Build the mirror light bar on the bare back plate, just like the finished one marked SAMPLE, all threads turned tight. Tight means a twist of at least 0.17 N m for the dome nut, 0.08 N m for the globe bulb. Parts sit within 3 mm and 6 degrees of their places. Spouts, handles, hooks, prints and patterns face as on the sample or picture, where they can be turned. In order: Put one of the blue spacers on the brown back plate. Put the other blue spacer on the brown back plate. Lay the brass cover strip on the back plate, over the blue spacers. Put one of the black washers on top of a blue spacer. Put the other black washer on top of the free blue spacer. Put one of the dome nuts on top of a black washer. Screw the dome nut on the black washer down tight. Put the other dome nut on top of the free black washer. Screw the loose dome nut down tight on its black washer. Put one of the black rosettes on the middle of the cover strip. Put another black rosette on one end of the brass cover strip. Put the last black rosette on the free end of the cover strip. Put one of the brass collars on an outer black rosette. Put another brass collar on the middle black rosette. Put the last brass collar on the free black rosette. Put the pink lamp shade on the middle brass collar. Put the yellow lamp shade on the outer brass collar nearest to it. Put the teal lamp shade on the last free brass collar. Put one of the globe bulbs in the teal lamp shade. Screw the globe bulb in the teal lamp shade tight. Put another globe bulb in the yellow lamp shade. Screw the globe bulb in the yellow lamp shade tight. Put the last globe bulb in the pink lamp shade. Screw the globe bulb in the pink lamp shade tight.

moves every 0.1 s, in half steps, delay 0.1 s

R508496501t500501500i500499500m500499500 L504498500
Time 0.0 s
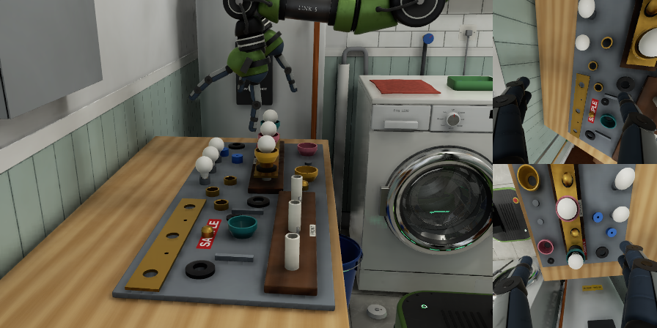C520 R514565588500600500401500514126t500425646i512574647m488574647e579479598 L487564518453588507587548488126t500575645i512426647m488426647e585507505

R498494504500502504500t500509500i500491500m500491500
R481490509501508512500t500512500i500488500m500488500
R464488530505520520500t500511500i500489500m500489500 L502498500
R452488555508536527500t500510499i500490499m500490499
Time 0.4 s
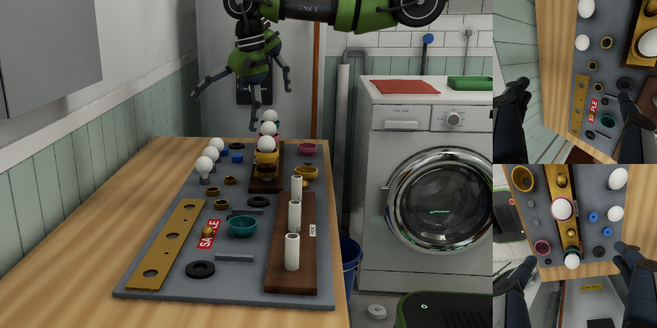C520 R511564589496600501401496517112t500435646i512564647m488564647e578478598 L487564518453588507587548488126t500575645i512426647m488426647e585507505

R453488583510552531500t500511500i500489500m500489500
R463486604510566529500t500511500i500489500m500489500
R485490609510574527500t500512500i500488500m500488500
R511490609509578523500t500511500i500489500m500489500
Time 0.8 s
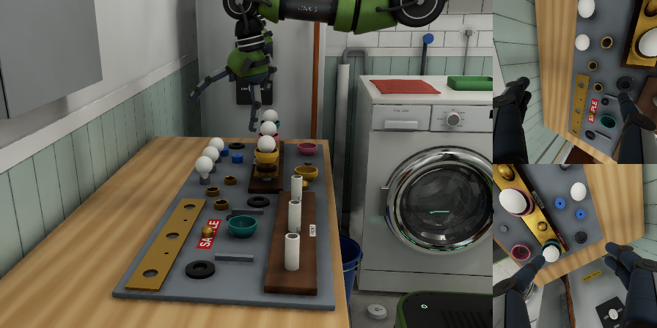C520 R502562604481598511415478547087t500447646i512551647m488551647e583488605 L487564518453588507587548488126t500575645i512426647m488426647e585507505

R538494599507580518500t500511500i500489500m500489500
R558496590505580516500t500511500i500488500m500488500
R571500579501580514500t500512500i500488500m500488500
R580502571497582512500t500501500i500499500m500499500
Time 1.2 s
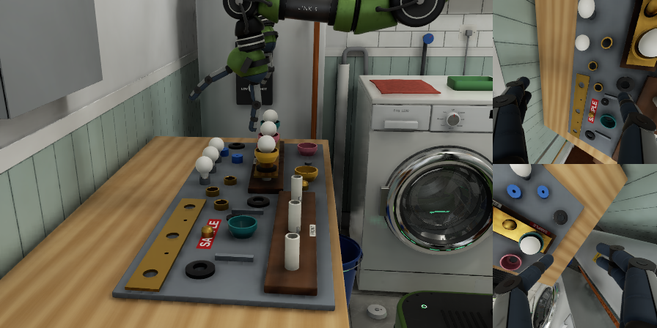C520 R509561623479594525451467581060t500461646i512538647m488538647e596504612 L487564518453588507587548488126t500575645i512426647m488426647e585507505

R578504567495582510500t500511498i500492499m500492499
R574506565491582507500t500504500i500496500m500496500
R566508566490580507500t500512497i500490498m500490498
R556508570486580507500t500522493i500481495m500481495 L502498500
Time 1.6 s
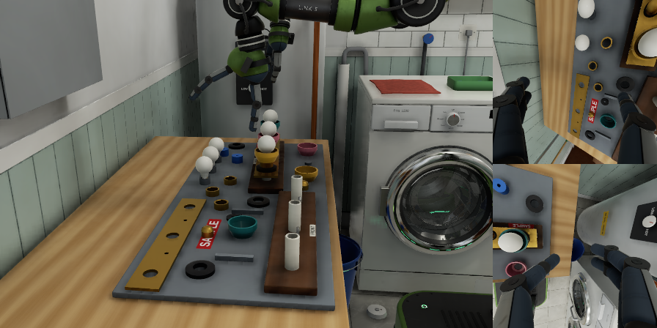C520 R522562635488595530499469595045t500469645i512531647m488531647e611516616 L487564518453588507587548488126t500575645i512426647m488426647e585507505

R545506577484580507500t500499500i500500501m500500501
R536504587480580507500i500505502m500505502
R530502592478580507500t500487504
R526502596474578506500
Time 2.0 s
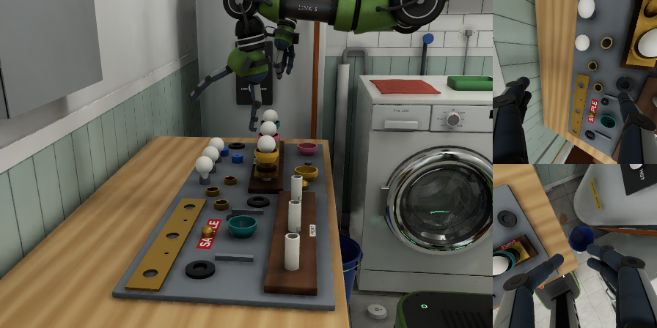C520 R530564650498597523547481586038t500472644i512527647m488527647e620520621 L487564518453588507587548488126t500575645i512426647m488426647e585507505

R524504594474572506500
R524506590476564506500
R520510569480552505500
R513512541484538505500
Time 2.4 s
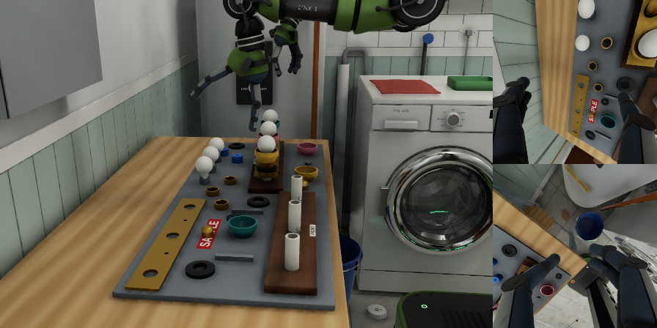C520 R535565666501600506581496559044t500469645i512530647m488530647e622519628 L487564518453588507587548488126t500575645i512426647m488426647e585507505

R507510516490524503500
hold
hold
hold
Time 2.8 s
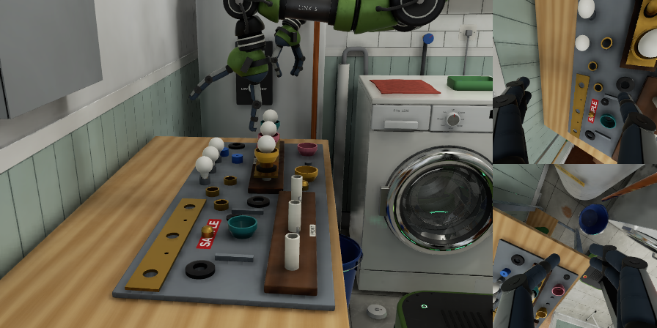C520 R536567670500600499588500547044t500469645i512530647m488530647e624519631 L487564518453588506587548488126t500575645i512426647m488426647e585507505

hold
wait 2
R504496498
hold
hold
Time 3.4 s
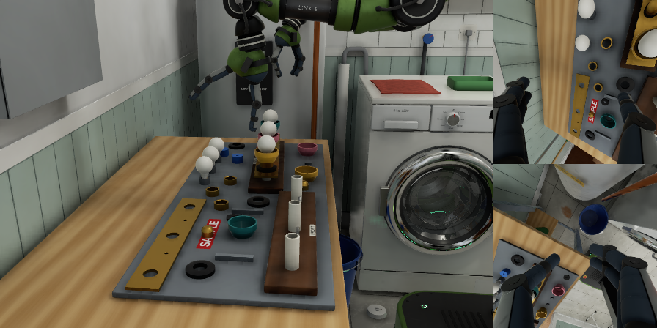C520 R536567670500600500588500547044t500469645i512530647m488530647e624519631 L487564518453588506587548488126t500575645i512426647m488426647e585507505

hold
B500501500
B503505500
B508514500
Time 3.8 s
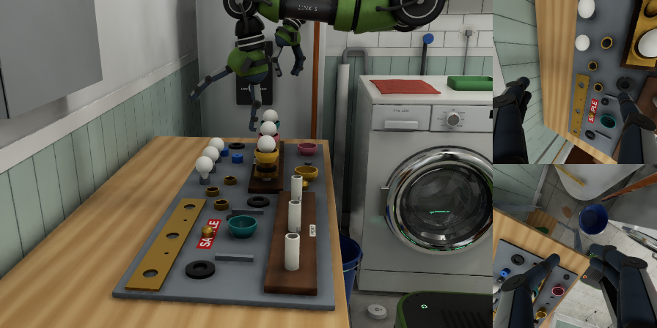C520 R536567669500600500588500547044t500469645i512530647m488530647e624519631 L487564518453588506587548488126t500575645i512426647m488426647e585507504

B513524500
B517533500
B521540500
B525547501
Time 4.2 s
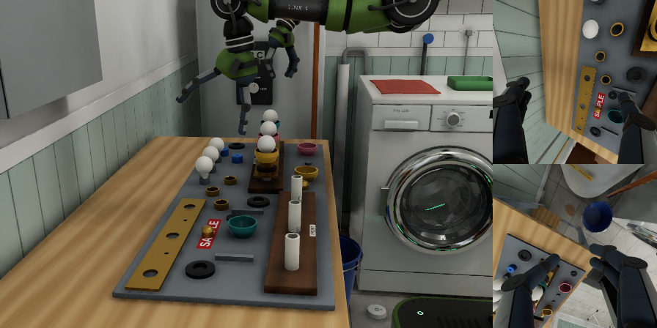C520 R528567659500600500588500547044t500469645i512530647m488530647e617519622 L480564508453588506587548488126t500575645i512426647m488426647e578506496

B528552501
B529555500
B530557500
B531558500
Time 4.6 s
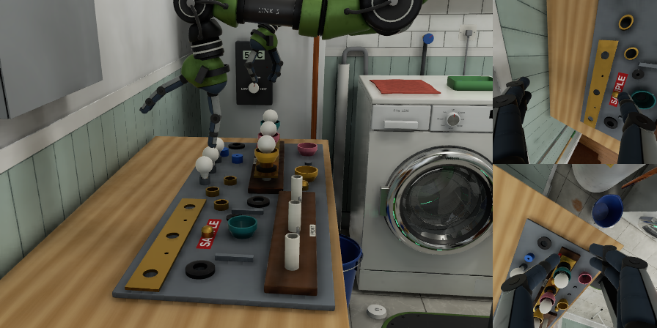C520 R512567637500600500588500547044t500469645i512530647m488530647e603519601 L464564486453588506587548488126t500575645i512426647m488426647e563507475

B531558500
B529556500
B527552501
B525546501
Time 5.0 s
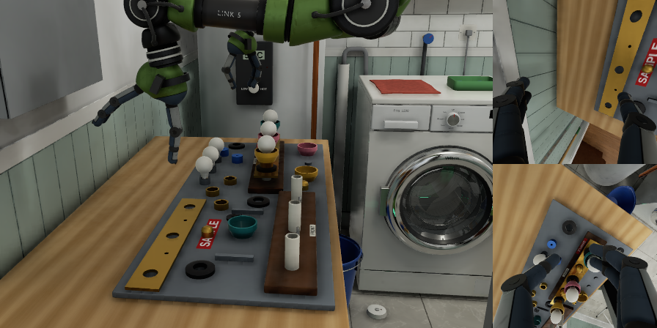C520 R496567614500600500588500547044t500469645i512530647m488530647e586519578 L448564462453588507587548488126t500575645i512426647m488426647e547507452

B521539500
B517531500
B512523500
B507514500
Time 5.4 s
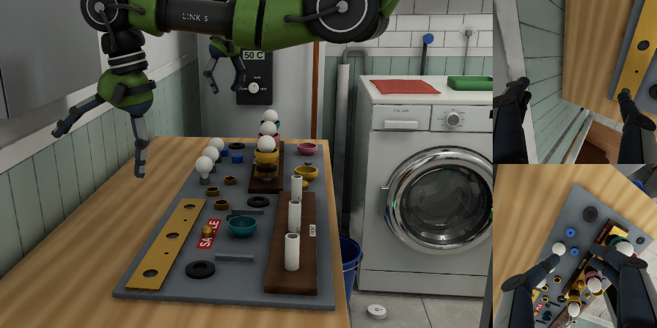C520 R485566598500600500588500547044t500469645i512530647m488530647e574519562 L437564447453588507587548488126t500575645i512426647m488426647e535507435

hold
hold
hold
hold
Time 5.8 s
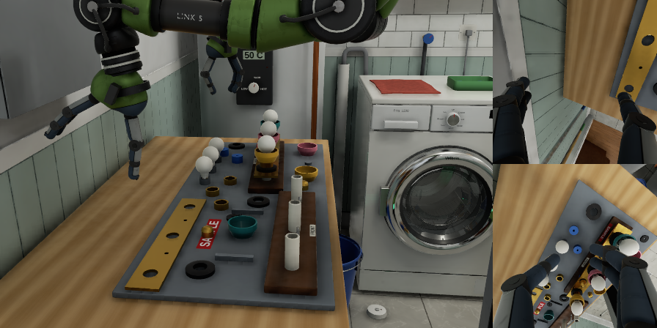C520 R484566597500600500588500547044t500469645i512530647m488530647e572519558 L436564445453588506587548488126t500575645i512426647m488426647e533507432

hold
hold
hold
hold
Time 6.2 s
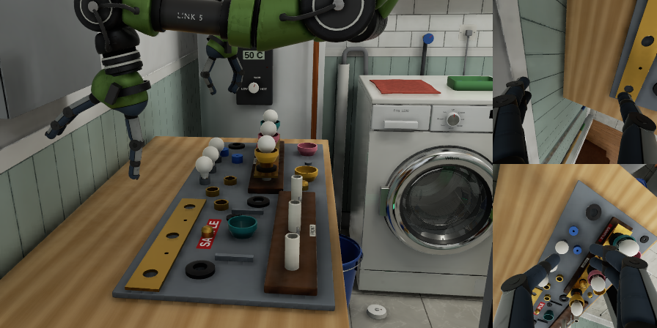C520 R483567597500600500588500547044t500469645i512530647m488530647e572519559 L436564445453588506587548488126t500575645i512426647m488426647e533507432

hold
hold
hold
hold
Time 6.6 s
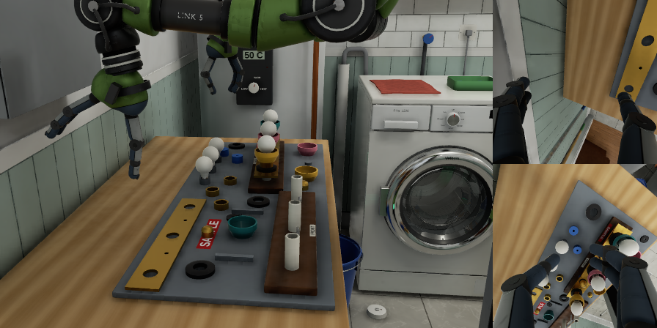C520 R484567597500600500588500547044t500469645i512530647m488530647e572519558 L436564445453588506587548488126t500575645i512426647m488426647e533507432

R500514498 Lt500495500i500505500m500505500
R500534498500502500500 Lt500488500i500512500m500512500
R500562498500504500500 Lt500488500i500512500m500512500
R500584500500506500500 Lt500489500i500511500m500511500
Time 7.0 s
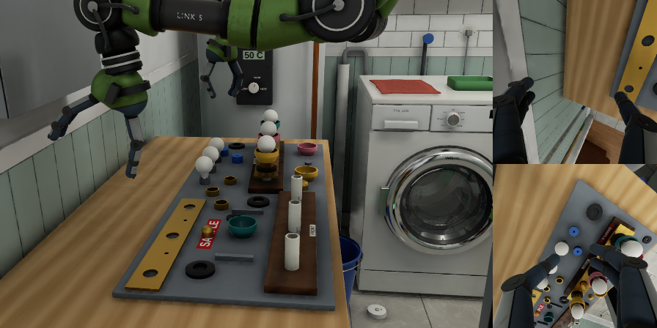C520 R483571597500600500588500547044t500469645i512530647m488530647e572519558 L436564445453588506587548488116t500567646i512434647m488434647e533507432

R498604500500508500500 Lt500489500i500511500m500511500
R498614500502508500500 Lt500489500i500511500m500511500
R498610500502508502500 Lt500489500i500511500m500511500
R498596498502506502500 Lt500489500i500511500m500511500
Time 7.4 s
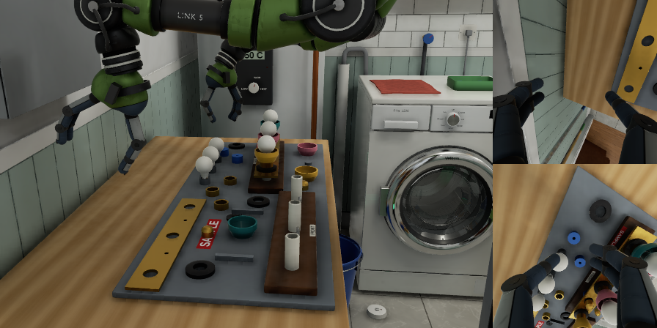C520 R483590597501600500590499543044t500469645i512530647m488530647e571519559 L436564445453588506587548488090t500554646i512447647m488447647e533507432

R500574498500506502500 Lt500500499i500500499m500500499
R500550498 Lt500491500i500507500m500507500
R502526500 Lt500497500i500503500m500503500
Lt500495500i500505500m500505500
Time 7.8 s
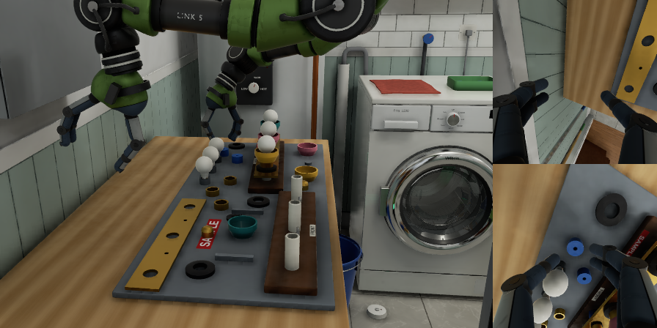C520 R482603597500600500592500540044t500469645i512530647m488530647e567516561 L436564445453588506587548488075t500546646i512454647m488454647e533507432

R502500498502500500500 Lt500491499i500507500m500507500
Lt500479496i500516498m500516498
Lt500495500i500504500m500504500
Lt500507501i500496500m500496500
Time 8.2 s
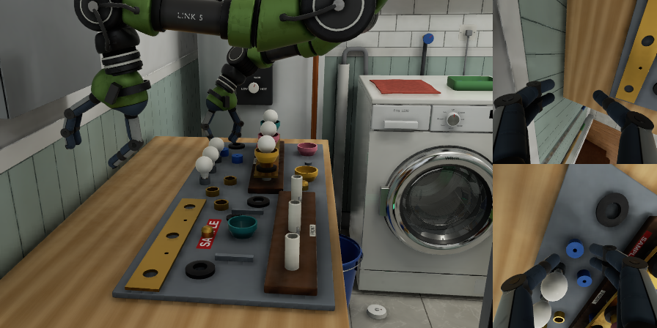C520 R482604597500600500592500540044t500469645i512530647m488530647e567516561 L436564445453588506587548488050t500532644i512465646m488465646e533507432

Lt500512502i500492501m500492501
L504498498
L504496496
hold
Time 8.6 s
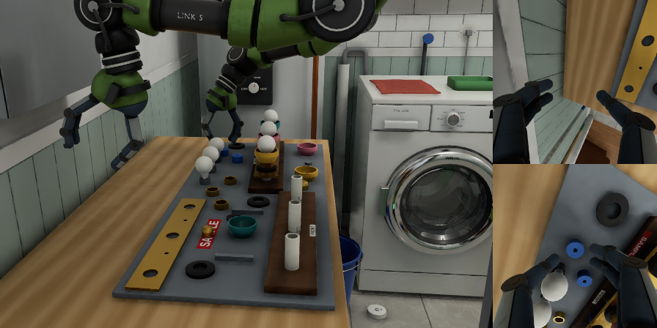C520 R482604597500600500592500540044t500469645i512530647m488530647e567516561 L436564445453588506587548488066t500542646i512459647m488459647e533507432

hold
hold
R502506498
R500518498
R502528498
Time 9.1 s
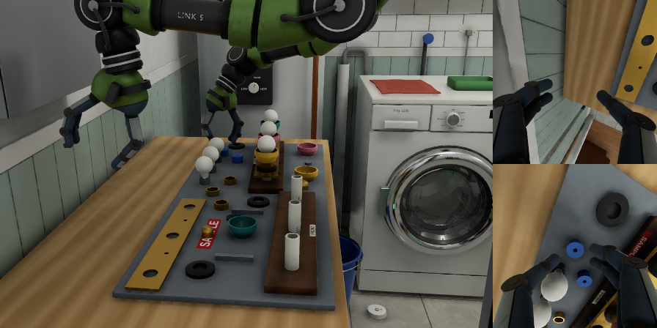C520 R482604597500600500592500540044t500469645i512530647m488530647e567516561 L436564445453588506587548488066t500542646i512459647m488459647e533507432

R502532498
R502530498
R502522500
hold
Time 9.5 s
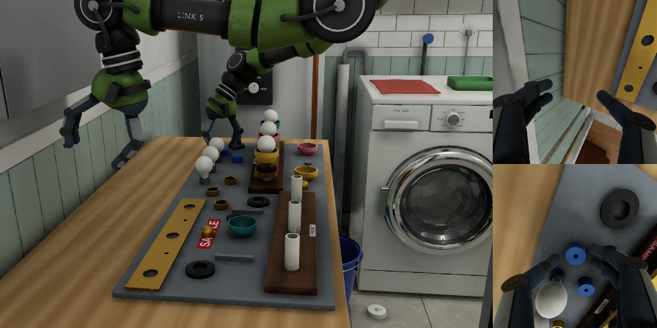C520 R482610597500600500592500540044t500469645i512530647m488530647e563512563 L436564445453588506587548488066t500542646i512459647m488459647e533507432

hold
hold
hold
hold
hold
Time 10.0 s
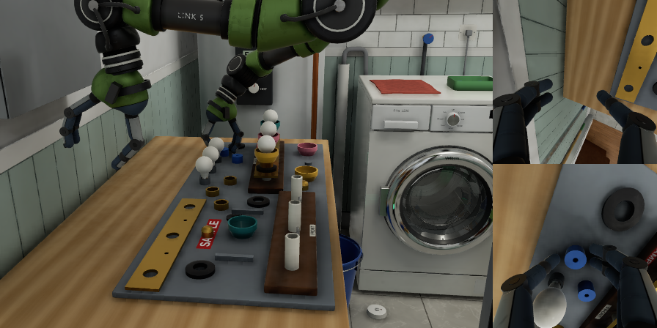C520 R482612597500600500592500540044t500469645i512530647m488530647e561511564 L436564445453588506587548488066t500542646i512459647m488459647e533507432

R502496496
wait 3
Rt500504500i500495500m500495500
Rt500505500i500494500m500494500
Rt500505500
Rt500505500i500494500m500494500
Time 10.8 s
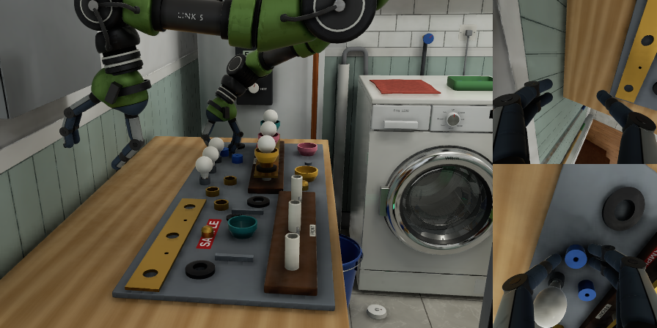C520 R482612597500600500592500540038t500472645i512526647m488526647e561511564 L436564445453588506587548488066t500542646i512459647m488459647e533507432

Rt500505500i500494500m500494500
Rt500505500i500494500m500494500
Rt500505500i500494500m500494500
Rt500499500i500497500m500499500
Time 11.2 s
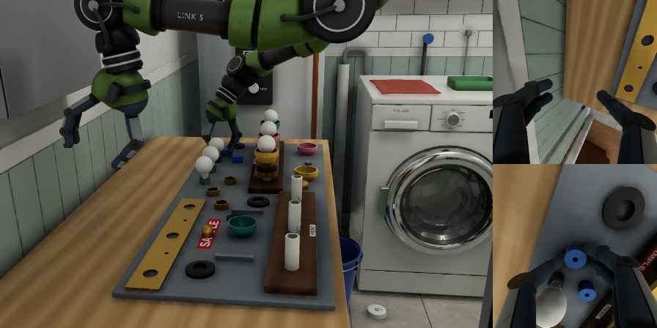C520 R482612597500600500592500540026t500477646i512520647m488520647e561511564 L436564445453588506587548488066t500542646i512459647m488459647e533507432

Rt500504498i500496498m500496498
Rt500509497i500494497m500493497
R502494498t500513496i500492497m500492497
R502480498
